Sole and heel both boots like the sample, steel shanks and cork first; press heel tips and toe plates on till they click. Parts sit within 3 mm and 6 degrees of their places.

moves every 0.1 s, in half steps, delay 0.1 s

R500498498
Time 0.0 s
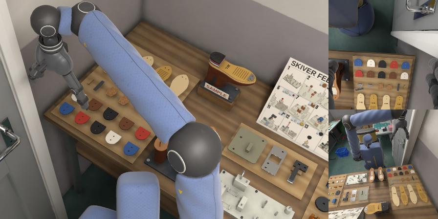C554 R448745442501600500416501554152t500408677i515590678m485590678e538695366

R498496498
R498488498e500490500
R498478498e500478500
R500468496e498468498
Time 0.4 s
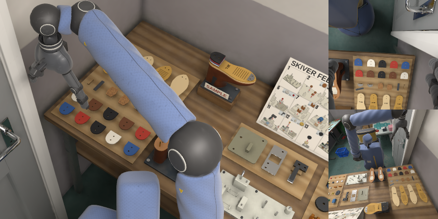C554 R448742442500600499416501554152t500408677i515590678m485590678e538692366

R500462498e500462500
R500454498e504460504
R498446498e507462510
R498448498e506462508
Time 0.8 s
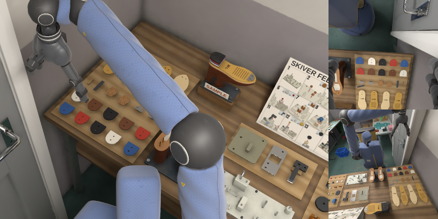C554 R448734442500600499416501554152t500408677i515590678m485590678e538686366

R500456498e502462502
R498462496e498460498
R498460496e498460500
R500458498e500460502
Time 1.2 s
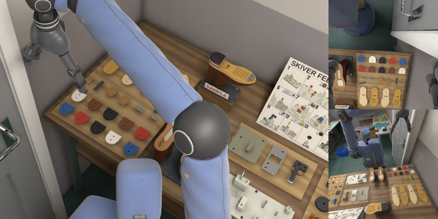C554 R448723442500600500416501554152t500408677i515590678m485590678e539675367

R500456498e502460502
R500458498e500460500
R498462498e498460500
R498460498e498460500
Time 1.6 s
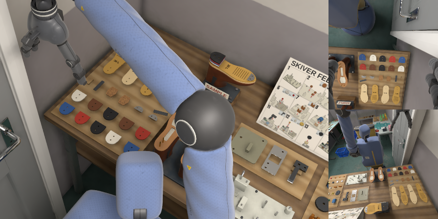C554 R448714442500600499416501554152t500408677i515590678m485590678e539666367

R498460498e500460500
R500458496e502460502
R500456496e502460502
R500456498e500460502
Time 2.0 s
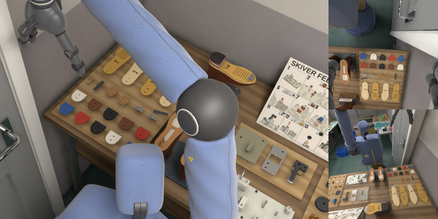C554 R448707442500600499416501554152t500408677i515590678m485590678e539660367

R498458498e500460500
R498460498e498460500
R498458498e500460500
R498458498e500460500
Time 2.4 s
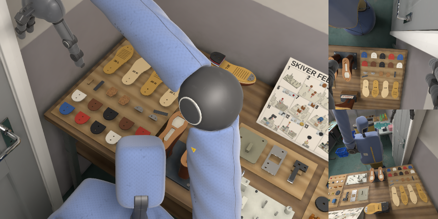C554 R448696442500600499416501554152t500408677i515590678m485590678e539648367

R500460496e500460502
R500458496e500458502
R498460498e496458498
R498468498e492458492
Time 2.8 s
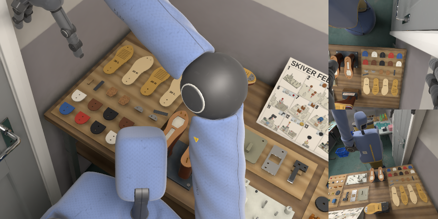C554 R448689442500600500416501554152t500408677i515590678m485590678e539641367

R500478498e494468494
R500486498e498484498
R498494498e502498502
Re502502504
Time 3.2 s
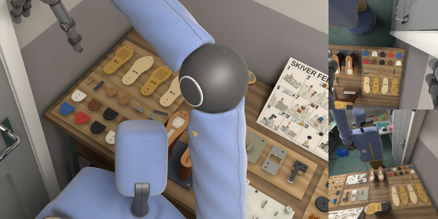C554 R448685442501600499416501554152t500408677i515590678m485590678e538634365

hold
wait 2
Rt500507503i500496502m500496502
Rt500535511i500481508m500481508
Rt500575511i500454512m500454512
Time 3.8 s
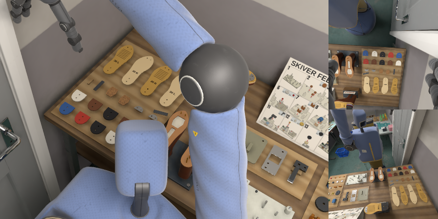C554 R448685442500600499416501554152t500412679i515588679m485588679e538635366

Rt500606493i500440510m500440510
Rt500603472i500445504m500445504
Rt500566472
hold
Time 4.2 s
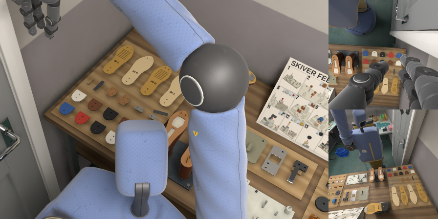C554 R448685442500600499416501554000t500515679i515533691m485533691e538635366

Rt500518488
Rt500518487i500486499m500486499
Rt500517487i500487499m500487499
R500500498500504500500t500518486i500487499m500487499
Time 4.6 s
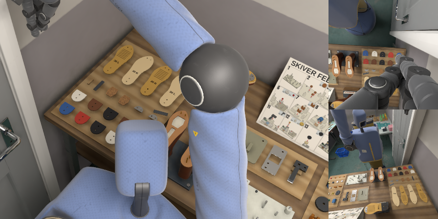C554 R448685442500600499416501554000t500525675i515532692m485532692e538635366

R498502500498508502500t500519486
R496504502496514504500t500520484
R498506506494520506500t500521483
R498510508494528506500t500520483i500488499m500488499
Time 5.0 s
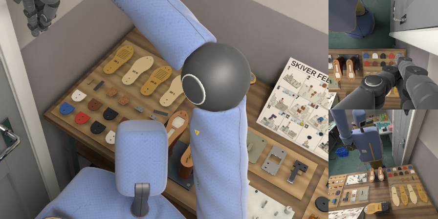C554 R448686443498600497421501561000t500523675i515531692m485531692e539635367

R495512510492534506500t500521483i500485498m500485498
R491514512490538507500t500520483
R493518520488544507500t500521482i500489499m500489499
R495520524485550509500t500519483i500487499m500487499
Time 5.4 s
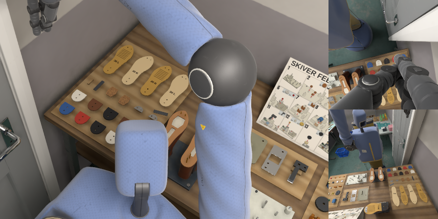C554 R447689446492599491440503580000t500523674i515529692m485529692e542636370

R493522526485556509500t500520482i500487499m500487499
R494524530484560507500t500521481i500488499m500488499
R494528534482564507500t500525478i500488499m500488499
R496532540480568507500t500523480
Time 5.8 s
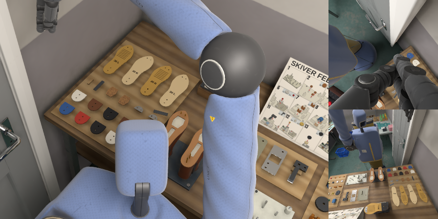C554 R445695452482597484479512597000t500521674i515529692m485529692e547637376

R499536546478572505500i500489499m500489499
R501540550476576503500t500523479i500490499m500490499
R505542554474580502500t500521480
R509548559474582500500t500523478
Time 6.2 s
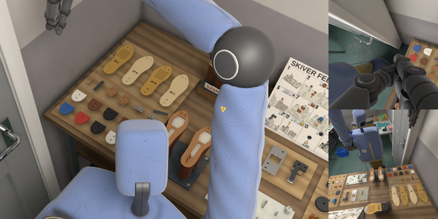C554 R445705465467592480540533585000t500522673i515529692m485529692e556642386

R514554561472584498500t500523478
R520558563472584496500t500523478i500489499m500489499
R526566566470586496500t500522479
R532570564470588494500t500522478
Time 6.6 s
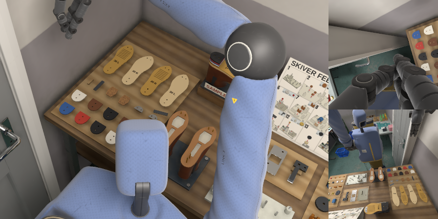C554 R448716478459589482578545543000t500521673i515528692m485528692e562646393

R540576562470588492500t500522479i500490499m500490499
R547580559471586490500t500523479e538528534
R553586555471586488500t500522480i500490499m500490499e540532538
R557588551473584486500t500523479
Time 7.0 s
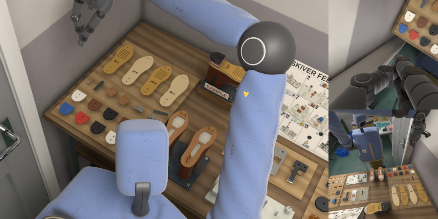C554 R457734492455589489587542475000t500521672i515528692m485528692e570652401

R563590546473584486500t500522480
R568588538475580485500t500523479
R572590530475578485500t500522480e530532532
R573588524479576483500t500523479e532536534
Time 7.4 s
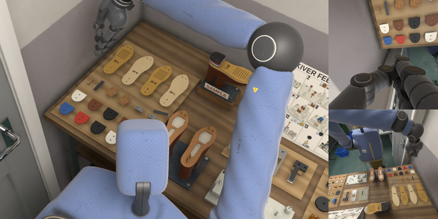C554 R472754502460592497557523421000t500521672i515527692m485527692e578658408

R575586518481572481500t500522480e526534532
R575580512481568481500t500523479e520532527
R574576504483564481500t500522480e519530525
R572570500487560481500t500523479e519528523
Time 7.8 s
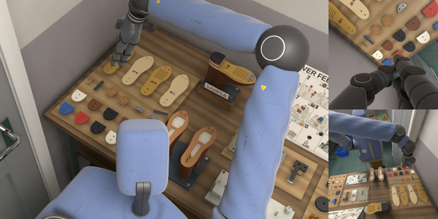C554 R489773506471596501509504401000t500521672i515527692m485527692e586666415

R570562496489554481500t500522480e517528523
R567558492489550481500t500523479e513528523
R561552491491546481500t500522480e509526521
R555544489493540484500t500523479e507522518
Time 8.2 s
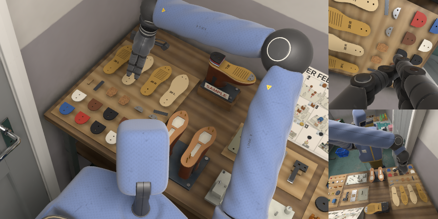C554 R505787506484599502469497405000t500521672i515527692m485527692e591673420

R549538487495534484500t500522480e507520514
R543532486495530486500t500523479e505520514
R535526490497524488500t500522480e503518512
R529518492499520490500t500523479e501514510
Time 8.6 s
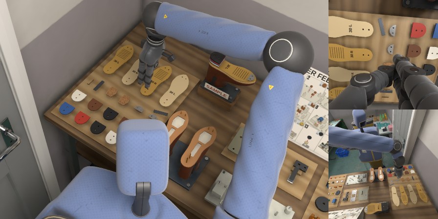C554 R516796503495600501445498416000t500521672i515527692m485527692e594677423

R523514491498516492500t500522480e502510508
R514508493498510494500t500523479e500508508
R506504496t500522480
R500500498500502498500t500523479
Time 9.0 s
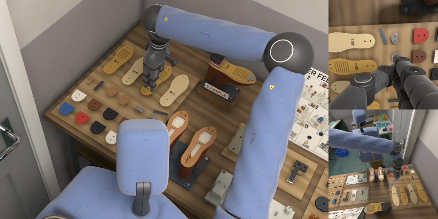C554 R520799502500600500437500422000t500521672i515527692m485527692e595679425

Rt500522480
Rt500523479
Rt500523480
Rt500523479
Rt500523480
Rt500523479
R496496498t500523480
Rt500523479
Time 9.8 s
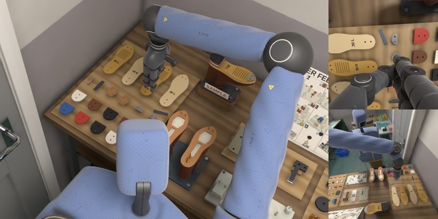C554 R521799502500600500437500423000t500521672i515527692m485527692e595679425

R498498498t500523480
Rt500523479
Rt500523480
R500498498t500523479
R502498498t500523480
R506498500 B499501501
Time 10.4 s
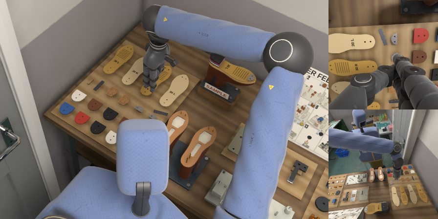C554 R521799502500600500437500423000t500521672i515527692m485527692e595679425

R510498501 B498503502
R510498499500502500500 B497503503
R512498499 B496503503
R518498499 B496504503
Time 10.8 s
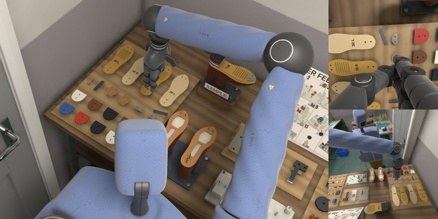C554 R520799502500600500437500423000t500521673i515527692m485527692e595679424

R522498499500502500500 B496505504
R524498502t500524479 B495506505
R526498502t500523480 B494506505
R528498500500502500500t500524479 B494506505
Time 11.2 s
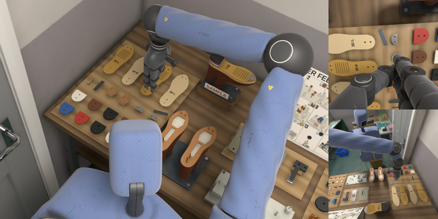C554 R521799502500600500437500423000t500521673i515527692m485527692e594680424

R532498499500504500500t500523480 B493507506
R534498499 B493508507
R536498501500502498500 B492509507
R538498502500504498500e517496490 B492509507
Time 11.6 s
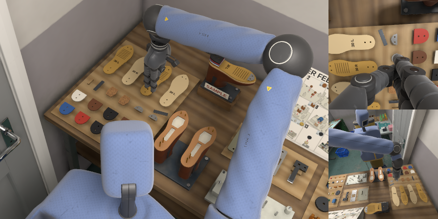C554 R521799502499600500437500423000t500521673i515527692m485527692e594680423

R540498500 B491509508
R544496501500502500500 B491509508
R546498501500504500500 B490510508
R548498502500504500500 B490511509
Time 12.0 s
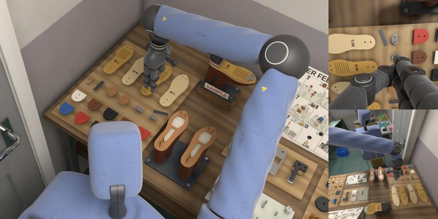C554 R521799502500600500437500422000t500521673i515527692m485527692e592679421

R548498502500504500500 B490511509
R548498502500504498500 B489511509
R550498501500504498500 B489511510
R551496499500504500500t500524480e526500486 B489512510
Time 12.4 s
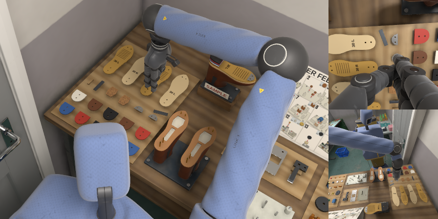C554 R521799502500600500436500423000t500521673i515527692m485527692e590680420

R553498500500504500500t500523480 B489512510
R555498501500504500500t500524479 B489512510
R555498501500504498500t500523480 B488512510
R557500502500504498500t500523479 B488513510
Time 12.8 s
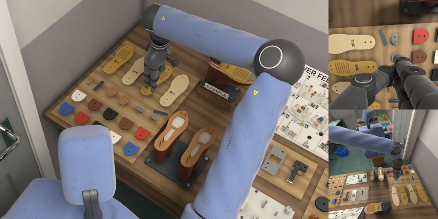C554 R521799502499600500437500423000t500521673i515528692m485528692e587679417

R553498500500504500500t500523480 B488513511
R553498502498504500500 B488512511
R557498501498504498500e523500488 B488512510
R557498502500504498500e524498485 B489512510
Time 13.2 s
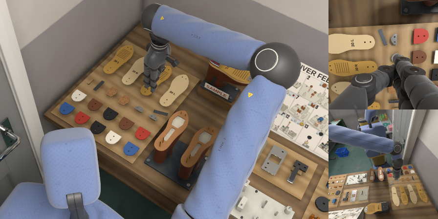C554 R521799502499600500437499423000t500521673i515528692m485528692e585680416

R555496502502504500500e528502486 B489512510
R553498502500504500500 B488512510
R551498500500504498500 B488512510
R551498500500504498500 B489512510
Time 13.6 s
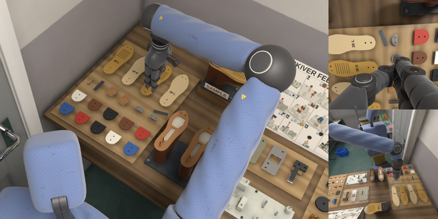C554 R522799502499600500437499423000t500521673i515528692m485528692e581680413

R551498501500504500500 B489512510
R551498501500506500500 B489512510
R548498500 B490511509
R548498501501504498500 B490510509
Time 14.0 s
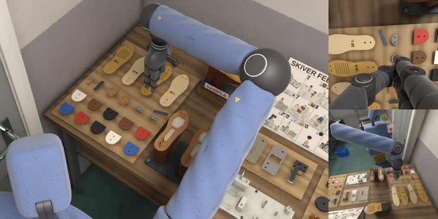C554 R521799502499600500436500423000t500521673i515528692m485528692e578681411

R546498500e515500490 B490510509
R542498500500504500500 B491510508
R539496501 B491509507
R542498500 B491509507
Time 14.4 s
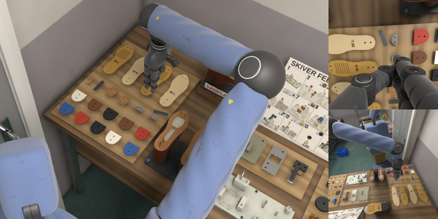C554 R521799502499600500436500423000t500521673i515528692m485528692e574681408

R538498499501502498500 B492509507
R532496500501504498500 B493508507
R529498501 B493507507
R530498499500502500500 B494507506
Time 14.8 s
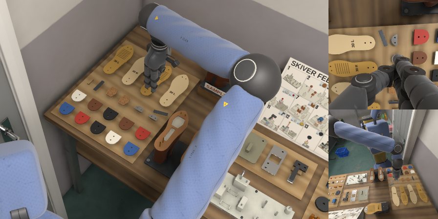C554 R521799502500600500436500423000t500521673i515528692m485528692e572681407

R528496499500502500500 B494506505
R523496501500502500500e503500497 B495506504
R519496500 B495505504
R517496500501502498500 B496504504
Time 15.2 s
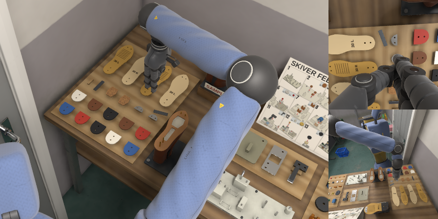C554 R521799502499600500437500423000t500521673i515528692m485528692e570681406

R515498499 B497504503
R511498500 B497503502
R509498499 B497502502
R505496498500502500500
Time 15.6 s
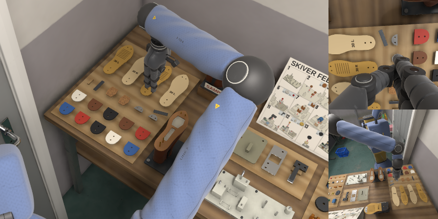C554 R521799502500600500437500423000t500521673i515528692m485528692e568681405

R501496498 B499501501
hold
hold
hold
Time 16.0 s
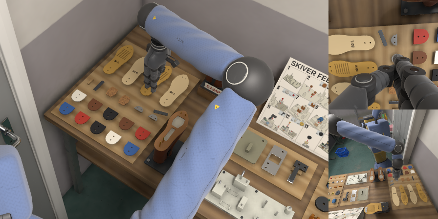C554 R521799502500600500436500423000t500521673i515528692m485528692e568682405

hold
E496500
E478501
E448501
E413502
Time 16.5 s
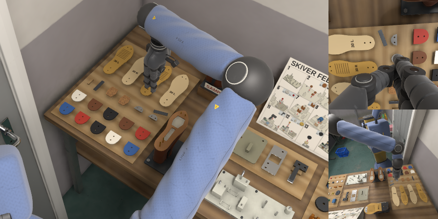C554 R521799502500600500436500423000t500521673i515528692m485528692e568682405

E386503
E370504
E370504
E386503
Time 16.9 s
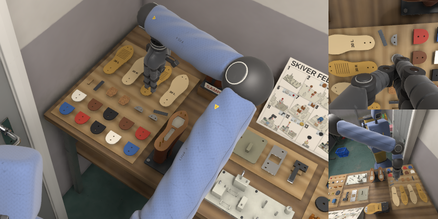C554 R521799502500600500436500423000t500521673i515528692m485528692e568682405

E415502
hold
hold
hold
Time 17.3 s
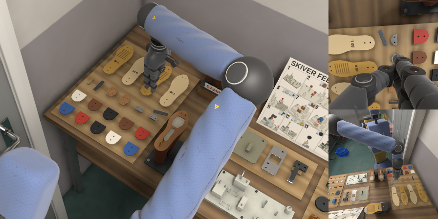C554 R521799502500600500436500423000t500521673i515528692m485528692e568682405

hold
hold
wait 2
R497508499
R498522501
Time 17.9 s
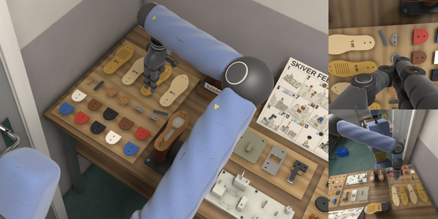C554 R521799502500600500436500423000t500521673i515528692m485528692e568682405

R498546501e523550526
R498566504e530568533
R499586506e520566537
R499592506e512558535
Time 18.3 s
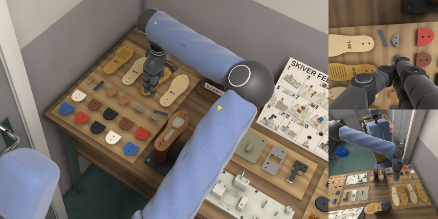C554 R521809503500600500436500423000t500521673i515528692m485528692e571690409

R498584504
R497572502502498499500
R497550499
R497530499
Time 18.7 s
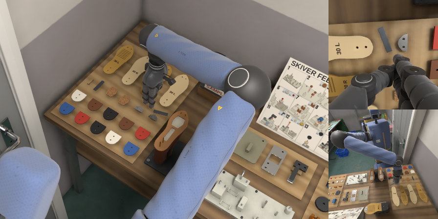C554 R521828504500600500437500423000t500521673i515528692m485528692e573701415

R499510498
R499500498500500500500
hold
hold
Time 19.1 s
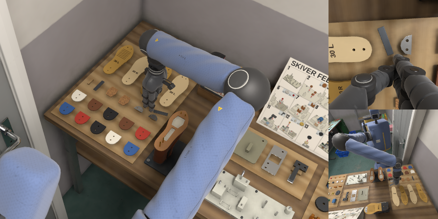C554 R521832504500600500437500422000t500521673i515528692m485528692e574704417

hold
hold
R497496499
hold
R497496499
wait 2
R497500499
R497504502
R497506502
